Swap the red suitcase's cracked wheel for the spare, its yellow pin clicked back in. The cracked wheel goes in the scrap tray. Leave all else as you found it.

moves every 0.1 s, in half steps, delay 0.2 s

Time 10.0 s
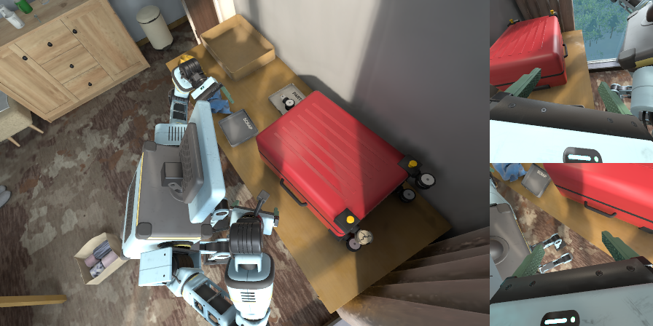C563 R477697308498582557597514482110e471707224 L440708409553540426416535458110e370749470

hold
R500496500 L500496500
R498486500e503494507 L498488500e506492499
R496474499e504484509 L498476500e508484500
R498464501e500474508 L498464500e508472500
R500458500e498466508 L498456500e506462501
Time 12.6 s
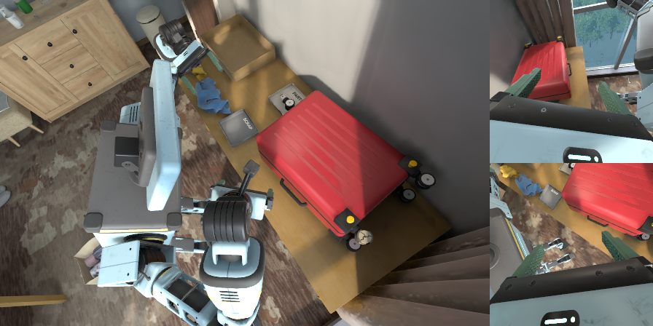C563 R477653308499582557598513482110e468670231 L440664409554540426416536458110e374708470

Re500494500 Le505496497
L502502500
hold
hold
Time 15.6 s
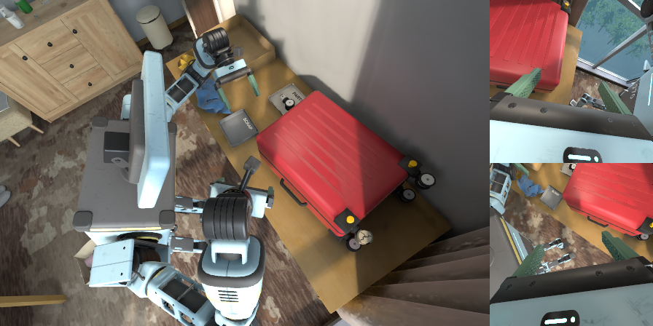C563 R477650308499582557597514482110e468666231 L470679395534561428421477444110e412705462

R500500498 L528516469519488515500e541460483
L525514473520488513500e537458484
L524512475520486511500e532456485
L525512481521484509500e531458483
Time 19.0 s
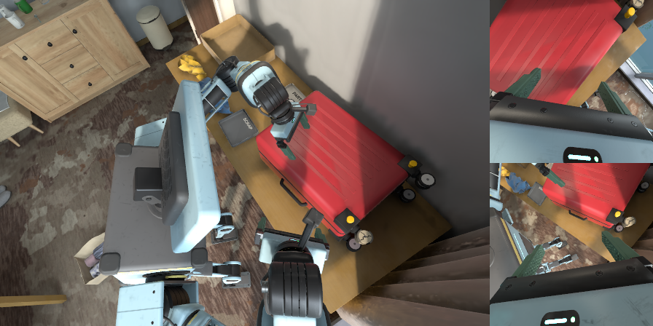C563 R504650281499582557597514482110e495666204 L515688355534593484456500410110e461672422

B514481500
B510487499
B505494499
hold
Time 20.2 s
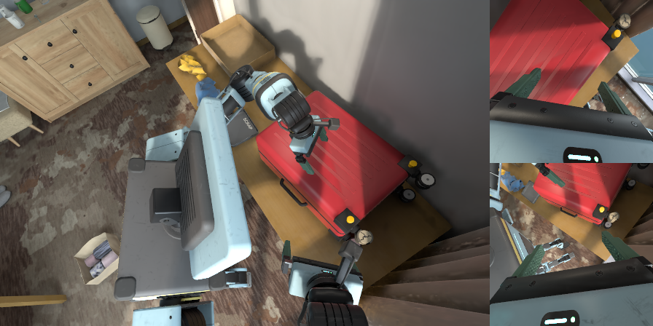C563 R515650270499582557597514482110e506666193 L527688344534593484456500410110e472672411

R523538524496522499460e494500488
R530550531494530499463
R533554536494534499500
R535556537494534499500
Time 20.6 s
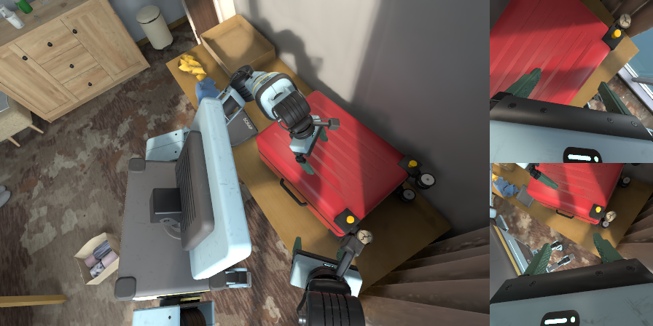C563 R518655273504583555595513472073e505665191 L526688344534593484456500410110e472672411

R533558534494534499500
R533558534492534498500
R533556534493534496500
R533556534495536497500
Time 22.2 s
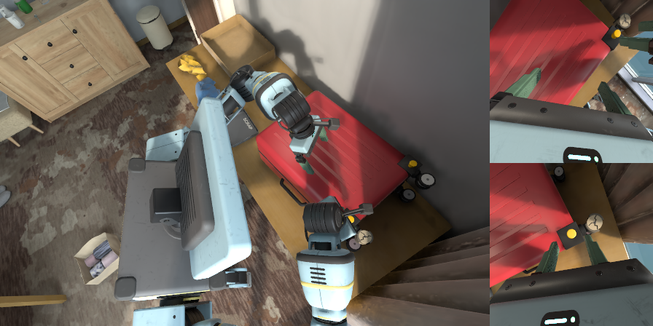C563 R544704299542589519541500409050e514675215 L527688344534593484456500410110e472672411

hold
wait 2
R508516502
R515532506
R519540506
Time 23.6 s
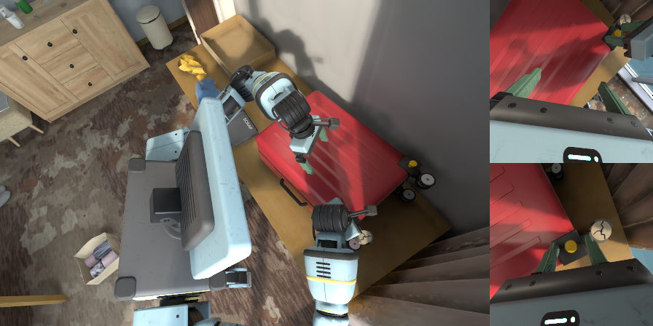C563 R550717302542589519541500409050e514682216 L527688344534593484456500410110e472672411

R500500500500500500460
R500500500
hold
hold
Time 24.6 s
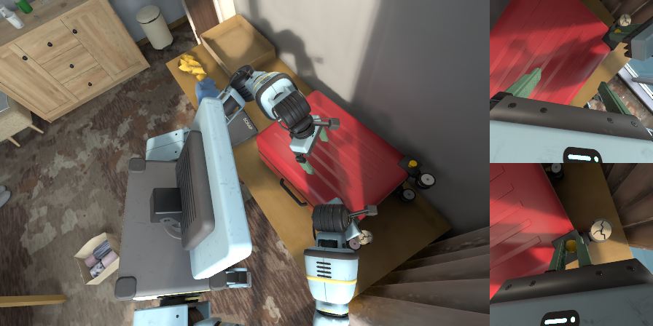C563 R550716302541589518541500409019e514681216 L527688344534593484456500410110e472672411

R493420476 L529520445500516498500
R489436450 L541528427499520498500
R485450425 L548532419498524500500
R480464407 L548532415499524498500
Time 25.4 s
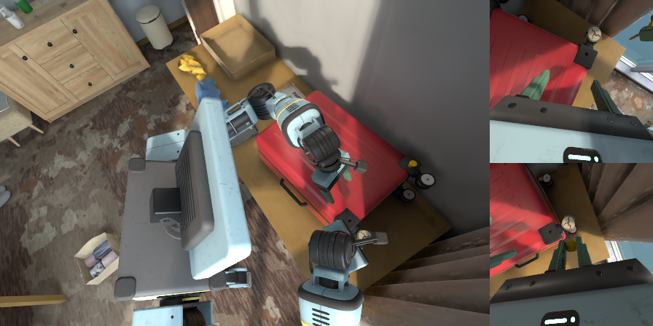C563 R545693278542589519541500409019e509672199 L542698317529592473433500425080e487676393

R483500424499498504500 L542544424500516498500
R488500446 L538548433500512498500
R494500472498500501500 L530542451
R497500493 L520532468
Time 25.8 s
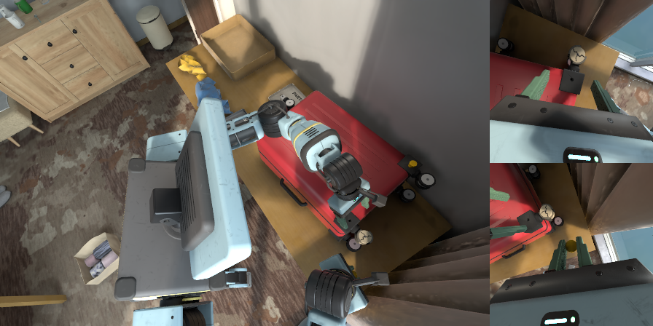C563 R541693259539590519543500410019e501673182 L551707299526592469423500436080e495680377

L510516484
hold
L500500500
hold
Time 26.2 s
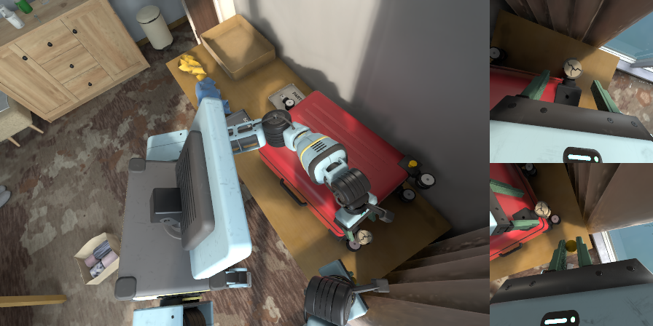C563 R540693257539590518543500410019e500673179 L555713293526591469423500437080e497683369

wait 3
L504518493
L509536486
L514548483
L516548483
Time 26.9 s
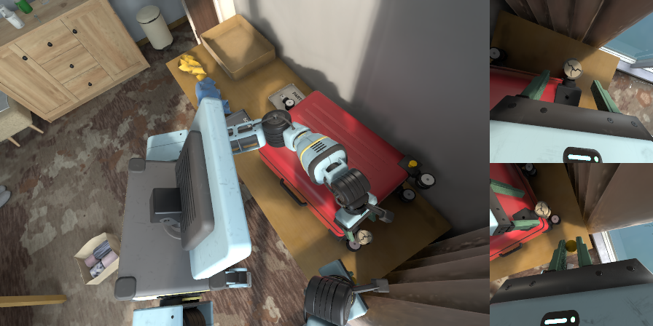C563 R540692257539590518543500410019e500673179 L556714292526591469423500437080e497684369

L512542484500502500500
L509534488
L506520493
hold
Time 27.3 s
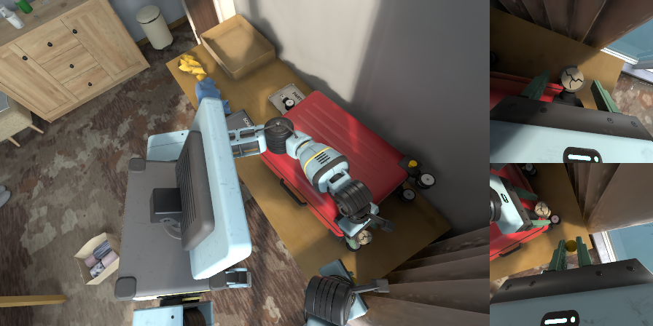C563 R540693257539590518543500410019e500673179 L558724289526591469422500437080e498689365

hold
L500500500500500500460
L500500500500500500460
L500500500500500500460
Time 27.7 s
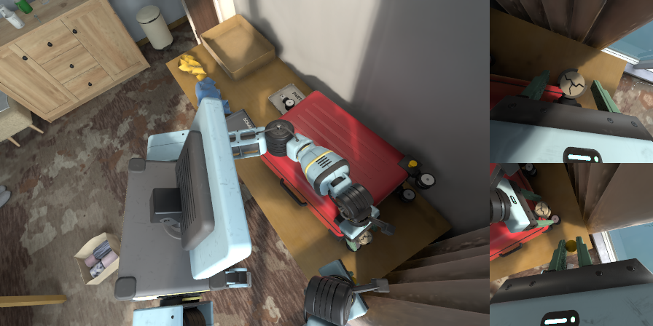C563 R540692257539590518543500410019e500673179 L559727288526591469422500437080e498690364

L500500500500500500460
L500500500500500500460
L500500500500500500490
L500500500500500500490
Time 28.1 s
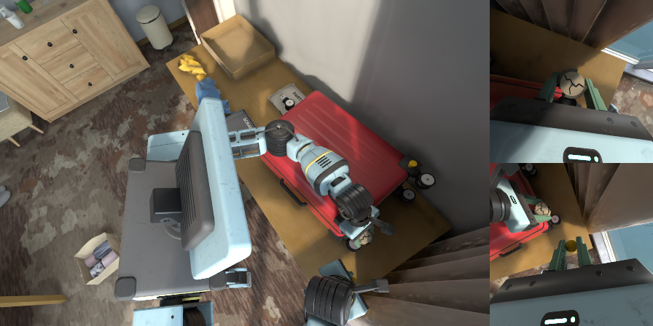C563 R540692257539590518543500410019e500673179 L559727288526591469422500437047e498690364

L500498500500500500490
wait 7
L498498501
hold
hold
L512498484
L526498467
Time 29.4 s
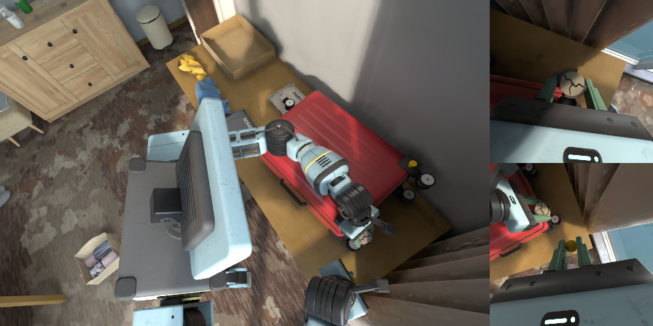C563 R540693257539590518543500410019e500673179 L559727288526591468422500437047e498690365

L538494451
L541484448
L527446463
L509410488
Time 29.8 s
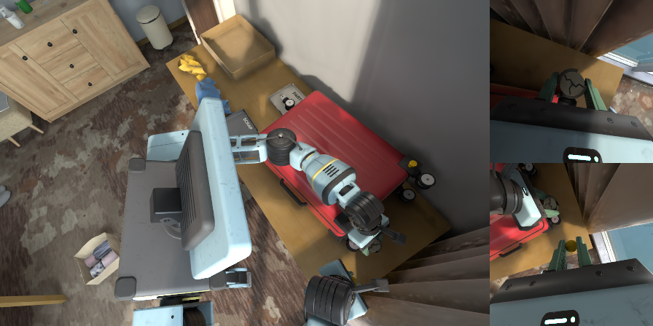C563 R540693257539590518543500409019e500673179 L565726280525591468422500437047e499688355

L490400516500496498500
L471414536500494500500
L453446561500494500500
L439478578500492500500
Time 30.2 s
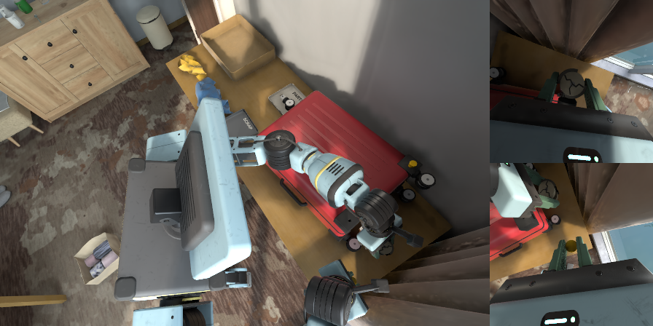C563 R540692257539590518543500410019e500673179 L566709279526591469423501436047e499679347

L433500587500490502500
L430504589500490502500
L428504588500490502500
L428504590500490502500
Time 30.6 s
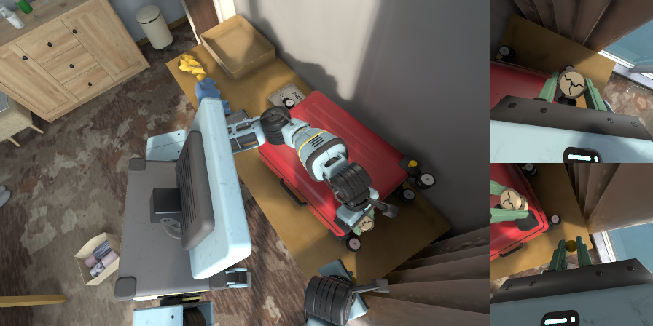C563 R540693257539590518543500410019e500673179 L553703296529591471428501431047e497678369

L430506591500490502500
L430506591500490502500e448506593
L430504589500490502500e440506591
L430502589500490502500e436506584
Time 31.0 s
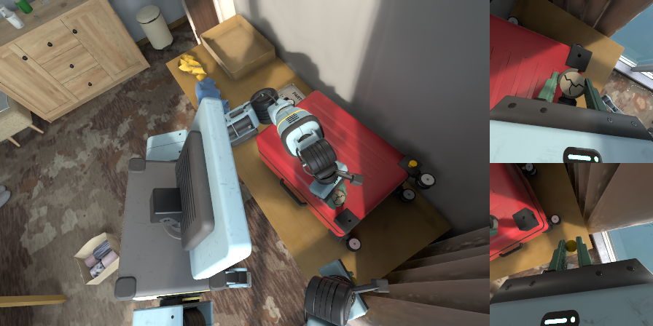C563 R540692257539590518543500410019e500673179 L538704315531591473433501426047e489681391

L428504588500490502500e428508582
L428504590500488502500e421504576
L430504591500488502500
L430504591500490502500
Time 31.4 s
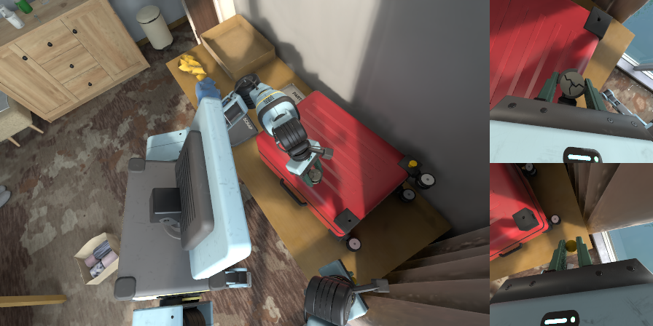C563 R540693257539590518543500410019e500673179 L522704335533591475439500421047e474682410

L428504590501490502500
L428504590501490502500
L428504590500490502500
L430504589500490502500
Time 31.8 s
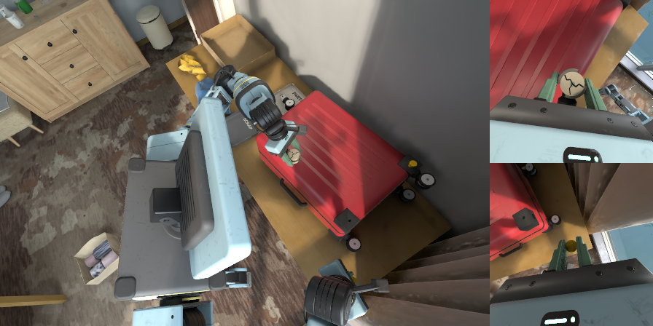C563 R540692257539590518543500410019e500673179 L507705354535591478446500416047e454683425

L430502589500490500500
L430502591500490500500
L428502588500490502500
L428502588500490502500e354490485
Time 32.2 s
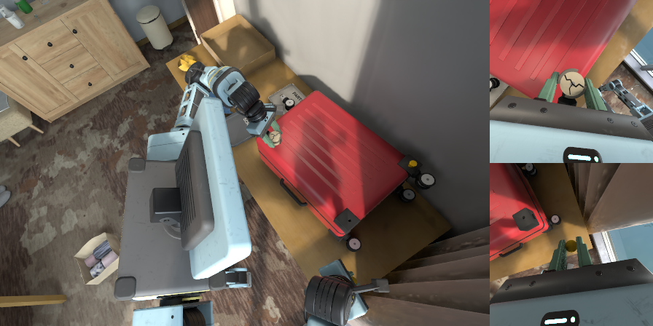C563 R540693257539590518543500410019e500673179 L492705374536591481453500412047e425683434

L430502589500488500500e363494470
L430502591500488500500e369502462
L428502590500490502500e385504455
L430502589500490502500e402506453
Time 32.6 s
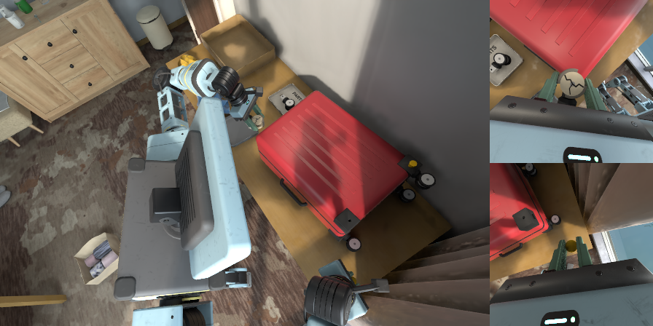C563 R540692257539590518543500410019e499673179 L476706393538591484460500408047e392681431

L430506589500490500500e415508450
L431512587502490500500e427514452
L436534580502490500500
L445558569500492500500
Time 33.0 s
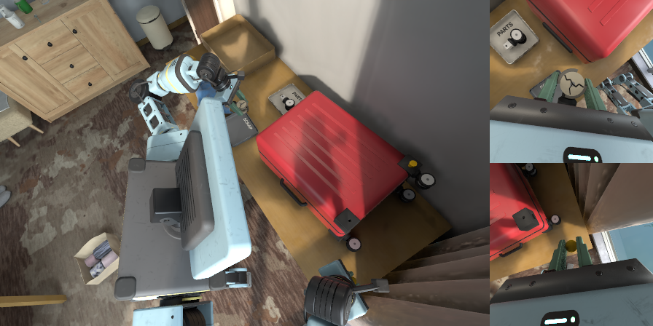C563 R540692257539590518543500410019e500673179 L461707412539591486467500406047e369683420

L462584549500494502500
L479600530e475518476
L491606512e483522484
L498604501e490520490
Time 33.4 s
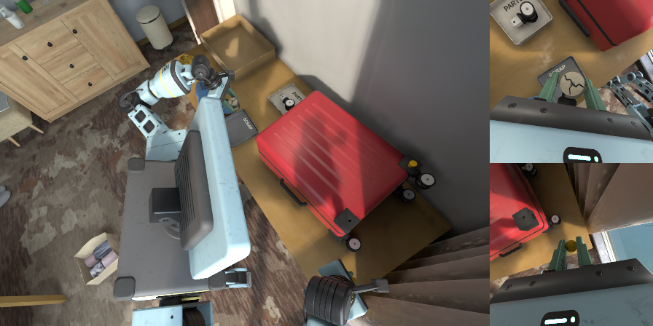C563 R540692257539590518543500410019e499673179 L451721425539591488472499404047e358686411

L500586498e499510498
L500562498e500508500
L500532500
L500510500
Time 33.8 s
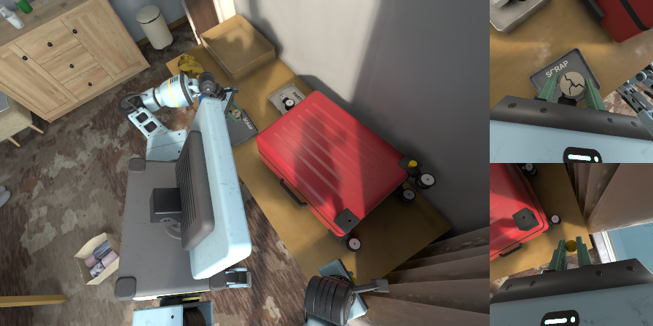C563 R540692257539590518543500410019e500673179 L450742426539591488472500404047e356690409

L500500500
hold
hold
L498518500
L496540501
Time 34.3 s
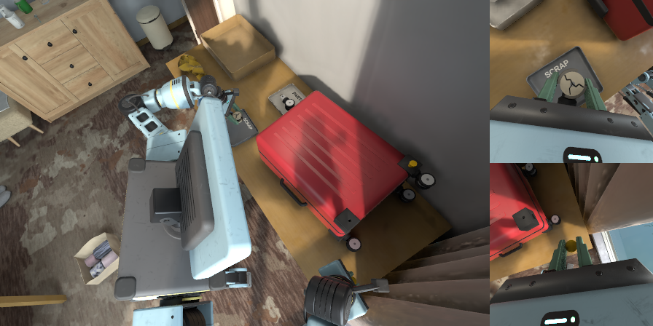C563 R540692257539590518543500410019e500673179 L450744426539591489472500404047e356690409

L496560501e500510500
L496572501e503514503
L498564501e507512506
L500548502e505508505
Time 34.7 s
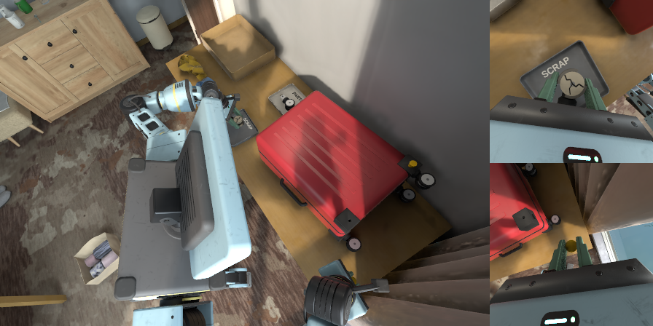C563 R540692257539590518543500410019e500673179 L449754426539591488472500404047e356691409

L500534500e507506506
L500526498e503508503
L500514500e500506500
hold
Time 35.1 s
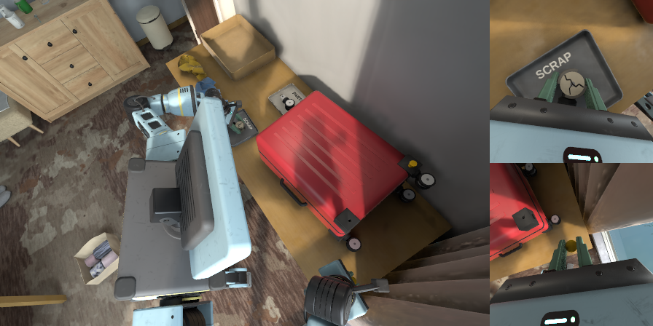C563 R540692257539590518543500410019e500673179 L449765426539591488472500404047e357693410

hold
hold
L500506502500500502525
hold
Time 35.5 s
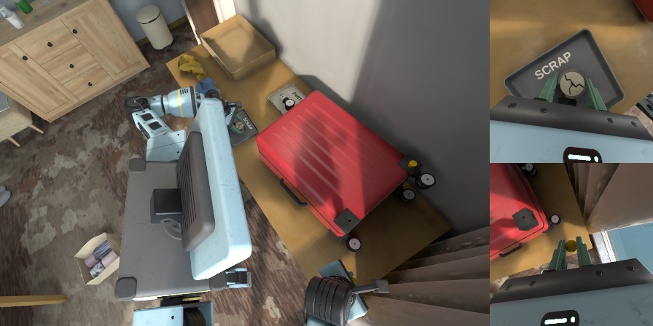C563 R540692257539590518543500410019e500674179 L449765426540591489472500404047e357694410

L500504500
hold
L499496498
L500476500
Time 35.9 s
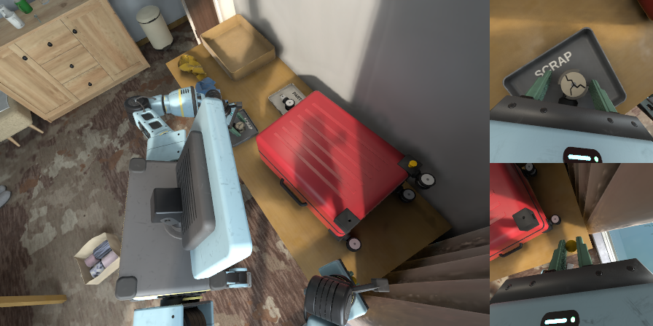C563 R540693257539590518543500410019e500674179 L449766427539591489472500404072e357694410

L501454502
L505428503500502500500
L516414510500506500500e506488508
L545432527500516500500e542498539
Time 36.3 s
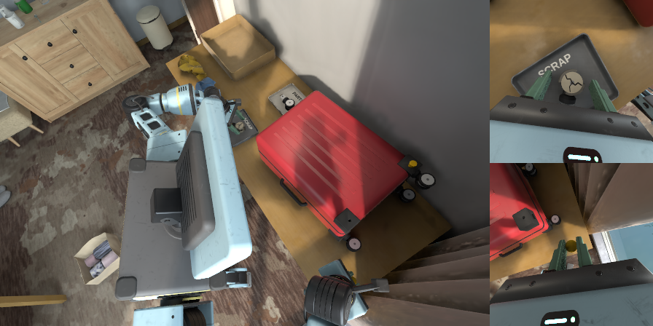C563 R540692257539590518543500410019e500674179 L449759427539591489472500404072e357692410

L574460544500526500500e577500565
L590484554500532500500e596502572
L594496556500532500500
L592500554500532500500
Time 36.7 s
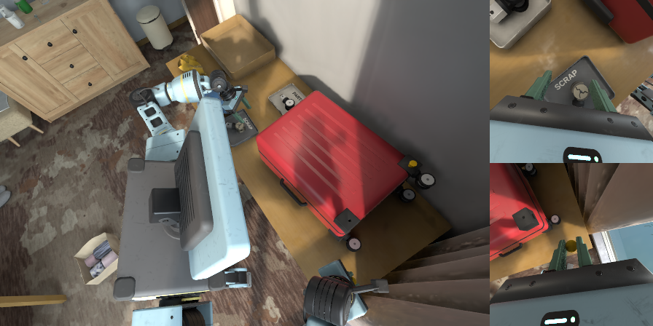C563 R540693257539590518543500410019e499673179 L461746434537591483459500409072e365691417

L590502554502534500500
L590504556502534500500
L592502556500532500500
L586502553500530500500
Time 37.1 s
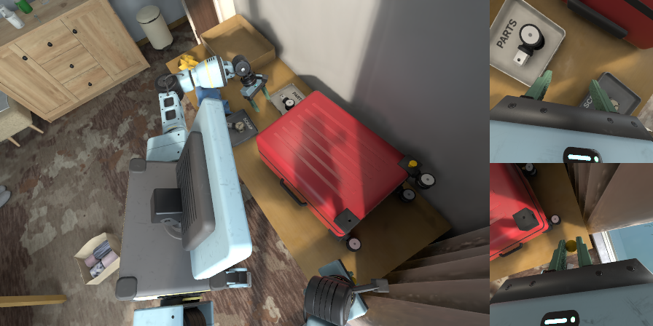C563 R540692257539590518543500410019e500674179 L481747446531591474437500422072e390689430

L579502551502528500500e627484509
L564502543502524499500e613482499
L550498534502518499500e592492491
L528500521502510500500
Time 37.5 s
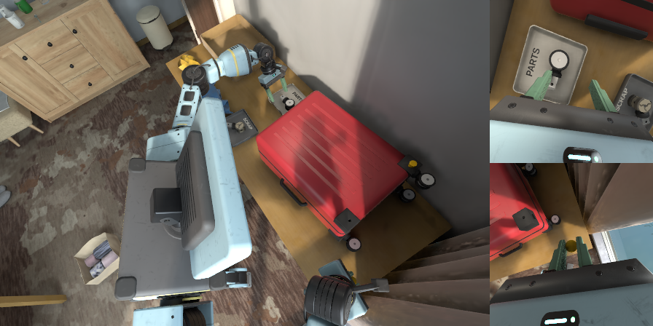C563 R540692257539590518543499410019e500673179 L499747457525591467421499439072e418687434

hold
hold
L500500502
hold
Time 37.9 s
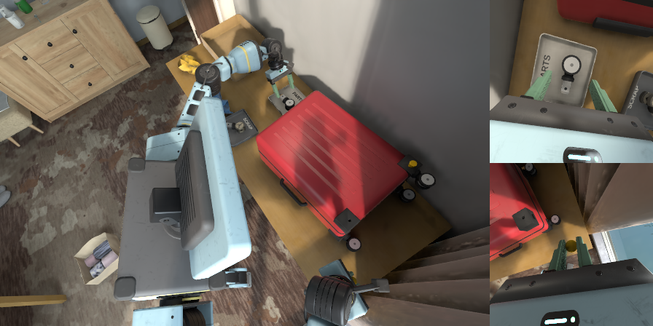C563 R540693257539590518543500410019e500673179 L504747460523591466417500444072e431686433

hold
hold
hold
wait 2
L500502500
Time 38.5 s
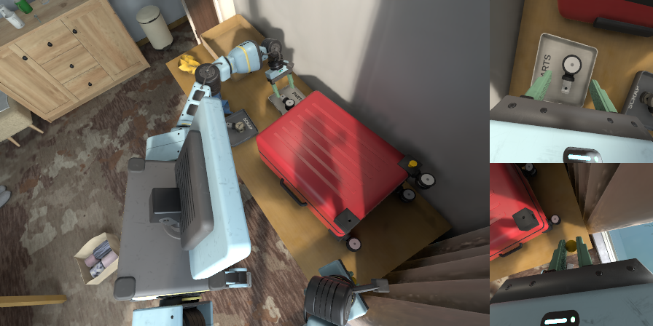C563 R540692257539590518543500410019e500673179 L504747460523591466417500444072e431686433

hold
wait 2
L503516495500502500500
L509532488500504500500
L517548481500504500500
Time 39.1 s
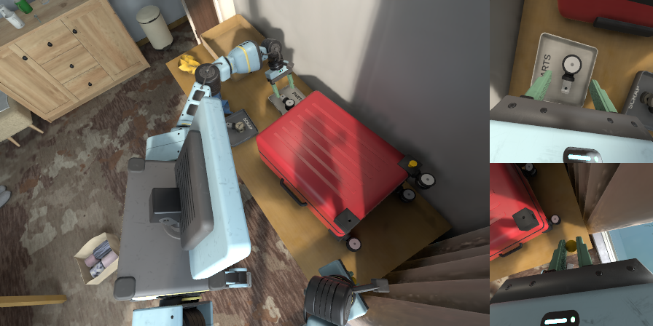C563 R540692257539590518543500410019e499673179 L504747460523591466417500444072e431686433

L520558476500504500500
L516556477500504500500
L512544482
L509534488
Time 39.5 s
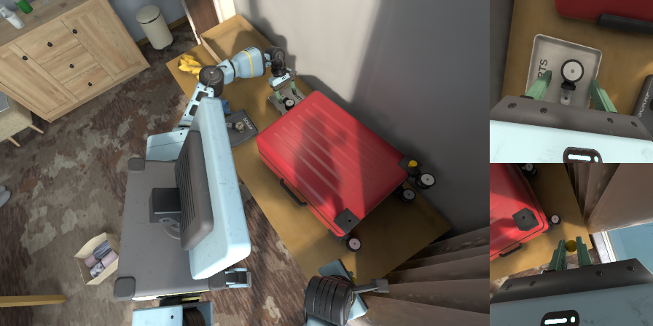C563 R540692257539590518543500410019e499673179 L507757456522591465416500446072e435689432

L506526491
L503514495
hold
L500500500
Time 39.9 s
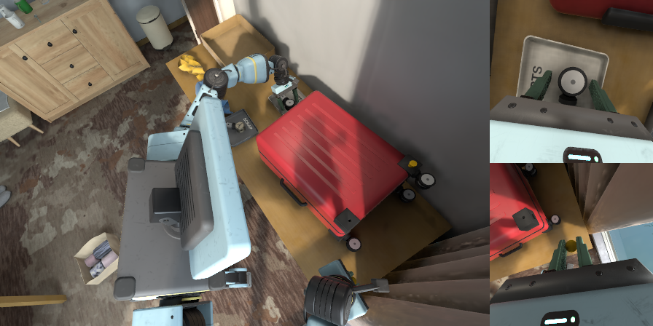C563 R540692257539590518543500410019e499673179 L509765453521591465415500447072e437691431

L500500502500500500460
L500500500500500500460
L500500500500500500460
L500500500500500500460
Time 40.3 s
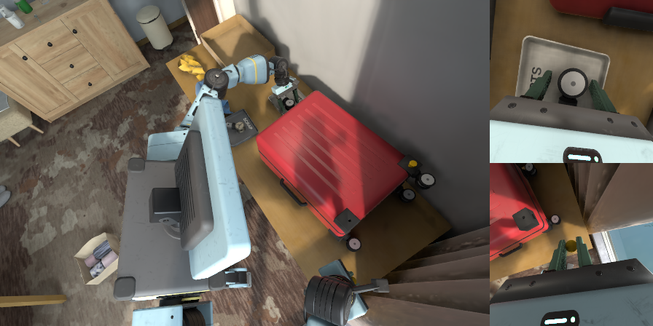C563 R540692257539590518543500410019e499673179 L509766453521591465415500447069e437692431

L500500500500500500490
L500500500500500500490
L500496500500500500490
L500480500
L500462500
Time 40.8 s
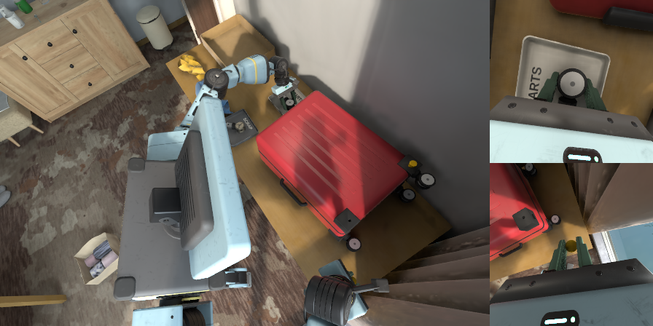C563 R540693257539590518543500410019e499673179 L509766453521591465415500447047e437692431

L498454500
L498456500
L500472500
hold
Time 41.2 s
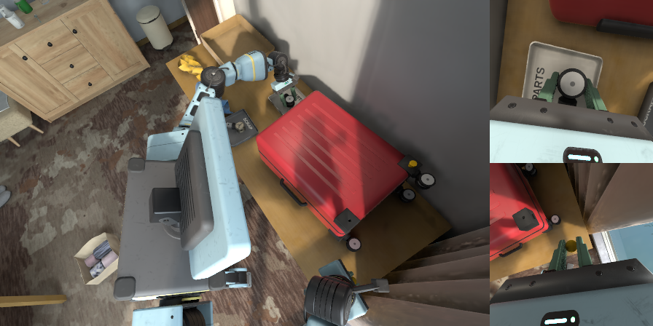C563 R540692257539590518543500410019e499673179 L509758453522591465415500447047e435689432

hold
hold
L500478500
L500452500
L500424500
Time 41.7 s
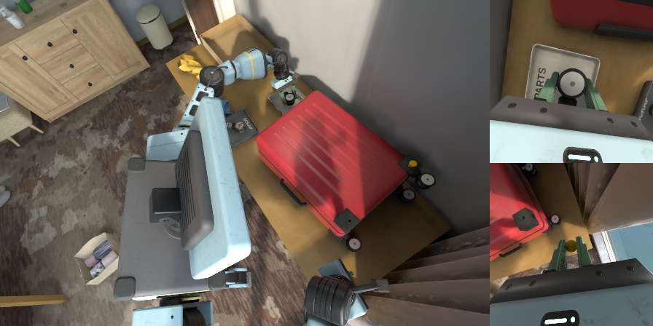C563 R540693257539590518543500410019e499673179 L509756453521591465415500447047e434688432

L498406500e487470503
L500392500e492466500
L498390500
L500390498
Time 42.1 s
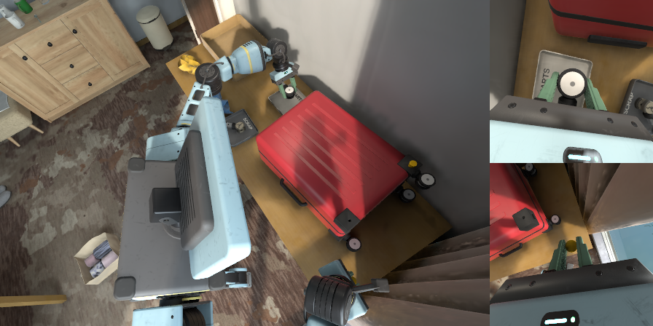C563 R540693257539590518543500410019e500673179 L510741453522591465415500447047e432684433

L501392494
L508400473500500500500
L516414450
L526444424500498500500
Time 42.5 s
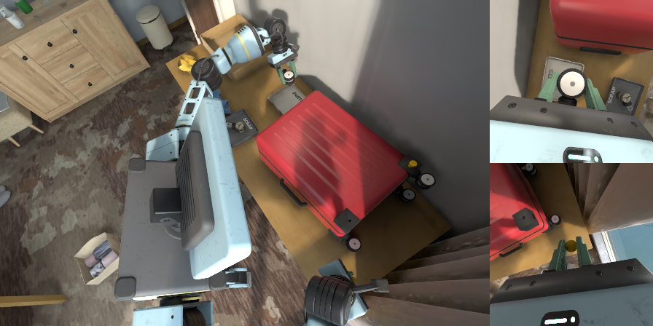C563 R540692257539590518543500410019e500673179 L510717453522591465415500447047e433678432

L532472405
L536492399500498500500e500490498
L536498396
L536498396500498500500
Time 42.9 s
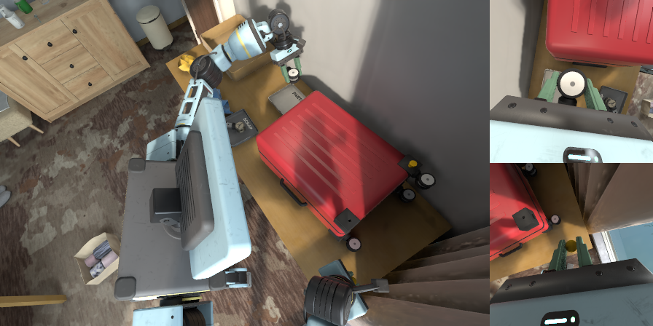C563 R540693257539590518543500410019e500673179 L515704437522591466416500446047e433675432

L534500395
L534502395498498500500
L536500396
L536498396500498498500
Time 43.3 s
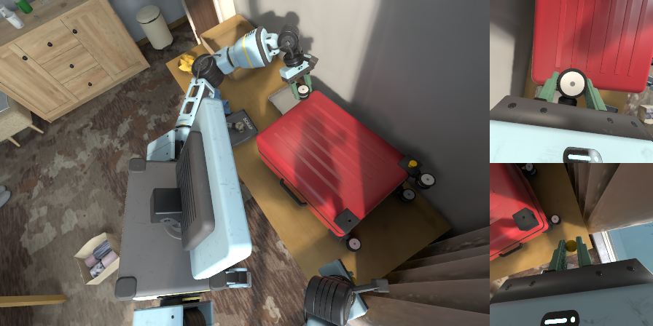C563 R540692257539590518543500410019e500673179 L522703415522592467416500445047e436673431

L536500397500498498500e539478482
L534500397
L534498397498498500500
L534502395500498500500
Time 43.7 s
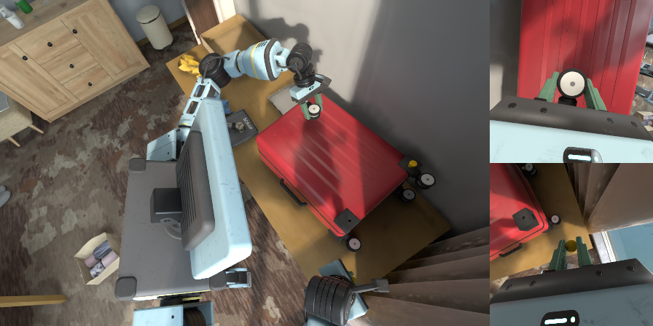C563 R540692257539590518543500410019e500673179 L530704392523592467417500444047e445670427

L536498396500498500500
L536498396500498500500e557474458
L534500397
L534498397500498498500
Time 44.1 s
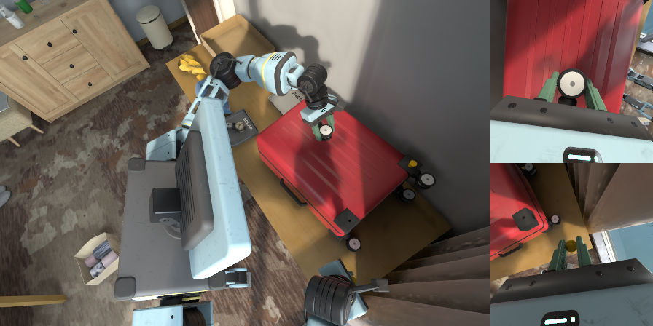C563 R540693257539590518543499410019e500673179 L538704369523591467418500443047e457666420

L536500397
L536498397498498500500
L534498395500498500500
L534498397500496498500e552484428
